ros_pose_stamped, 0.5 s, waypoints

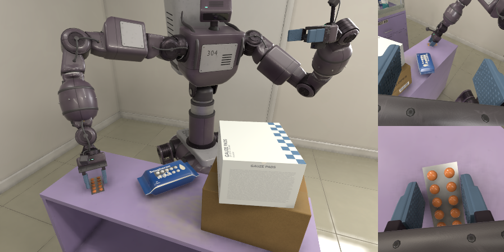R 400 -641 20, 49 1 -87, 2 -100 0, 48. L 544 94 509, -23 -97 -7, -97 23 -5, 94. Camera 1112 -604 559, -81 39 -44, 43 90 0
right_pose: {position: {x: 0.4005, y: -0.6409, z: 0.0198}, orientation: {x: -0.967, y: -0.012, z: -0.253, w: 0.003}}
right_gripper: {position: 0.0481}
left_pose: {position: {x: 0.5443, y: 0.0945, z: 0.5090}, orientation: {x: 0.440, y: -0.584, z: 0.436, w: 0.525}}
left_gripper: {position: 0.0940}

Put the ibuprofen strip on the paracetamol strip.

right_pose: {position: {x: 0.4008, y: -0.6458, z: 0.0158}, orientation: {x: -0.968, y: -0.014, z: -0.252, w: -0.006}}
right_gripper: {position: 0.0432}
left_pose: {position: {x: 0.5447, y: 0.0931, z: 0.5091}, orientation: {x: 0.441, y: -0.584, z: 0.435, w: 0.525}}
